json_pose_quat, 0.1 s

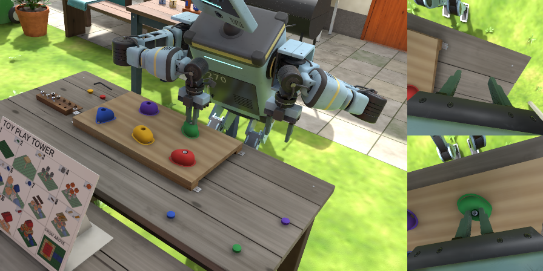R 392 5 889, 0 0 -100, 8 100 0, 18. L 380 336 955, 0 0 -100, 0 100 0, 62. Base. Camera 1549 665 1684, -75 -39 -54, -51 85 9
{"right": {"position": [0.392, 0.005, 0.889], "rotation": [0.000, 0.041, 0.999, 0.000], "gripper": 0.018}, "left": {"position": [0.380, 0.336, 0.955], "rotation": [0.002, 0.002, -1.000, -0.001], "gripper": 0.062}, "base": [0.000, 0.000, 0.000]}

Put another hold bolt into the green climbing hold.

{"right": {"position": [0.392, 0.004, 0.890], "gripper": 0.026}}
